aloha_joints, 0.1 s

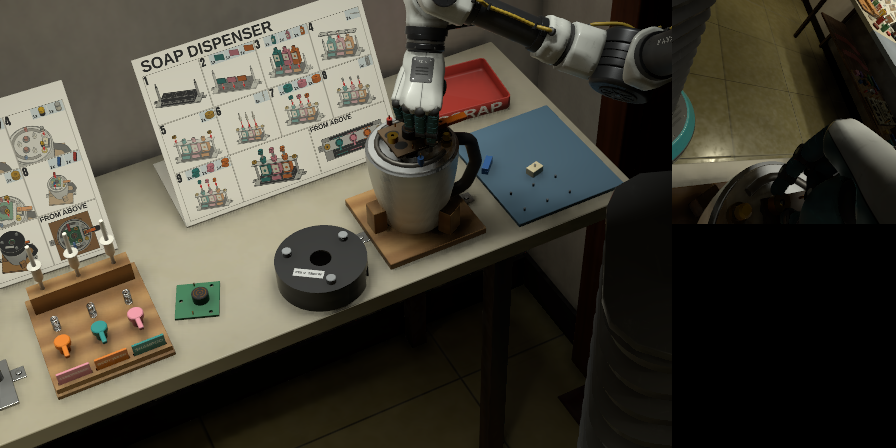R joints 21 40 98 80 -108 -69, 416 -335 1001, 0 -1 -100, 1 100 -1, 0, tips 1 37 121, 19 55 123, 7 45 62, -10 43 56, -22 41 51. Torso joints 452. Base. Camera 206 1011 2150, 19 -69 -70, -98 -20 -7
[0.362, 0.695, 1.703, 1.399, -1.880, -1.204, 0.00, 0.001, 0.037, 0.121, 0.019, 0.055, 0.123, 0.007, 0.045, 0.062, -0.010, 0.043, 0.056, -0.022, 0.041, 0.051, 0.452, 0.000, 0.000, 0.000]

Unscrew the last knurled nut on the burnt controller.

[0.289, 0.769, 1.785, 1.424, -1.724, -1.073, 0.04, 0.007, 0.032, 0.123, 0.018, 0.062, 0.124, 0.007, 0.045, 0.062, -0.011, 0.043, 0.056, -0.022, 0.041, 0.050, 0.452, 0.000, 0.000, 0.000]
